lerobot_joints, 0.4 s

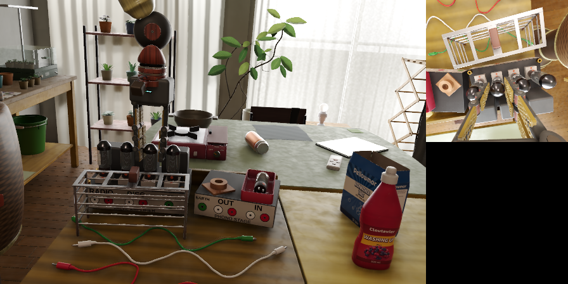R joints -29 12 37 102 1 30 -73, 454 235 145, -1 0 -100, -98 -19 1, 38. Torso joints 246. Base. Camera 863 -489 445, -31 90 -31, 94 35 6
{"j1.pos": -28.8, "j2.pos": 11.8, "j3.pos": 36.5, "j4.pos": 102.1, "j5.pos": 0.6, "j6.pos": 29.7, "j7.pos": -72.9, "grip.pos": 29, "t1.pos": 245.8, "forward.pos": 0.0, "left.pos": 0.0, "turn_left.pos": 0.0}

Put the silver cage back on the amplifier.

{"j1.pos": -28.8, "j2.pos": 10.3, "j3.pos": 35.8, "j4.pos": 102.7, "j5.pos": 0.5, "j6.pos": 31.1, "j7.pos": -72.8, "grip.pos": 29, "t1.pos": 245.9, "forward.pos": 0.0, "left.pos": -0.1, "turn_left.pos": 0.0}
